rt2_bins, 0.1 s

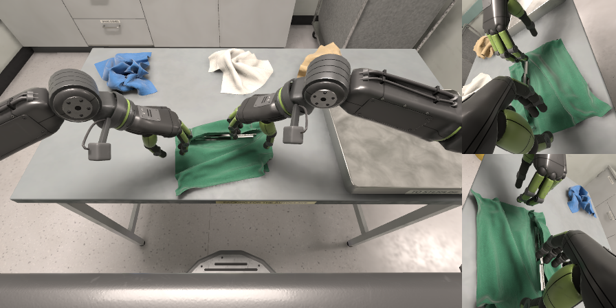R 404 -48 891, 1 0 -100, 41 91 1, 63, tips 15 8 124, 21 86 125, 4 85 126, -13 86 122, -28 88 109. L 377 139 881, 1 -1 -100, -34 94 -1, 28, tips 15 -25 124, 24 -68 126, 6 -69 125, -10 -40 66, -22 -39 60. Base. Head 0 58. Camera 91 0 1326, 53 0 -85, 0 -100 0

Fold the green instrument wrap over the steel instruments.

0 124 125 127 128 128 141 88 128 128 128 128 128 128 128 128 128 128 128 128 128 128 128 123 127 129 128 129 126 180 128 128 128 128 128 128 128 128 128 128 128 128 128 128 128 128 128 128 128 128
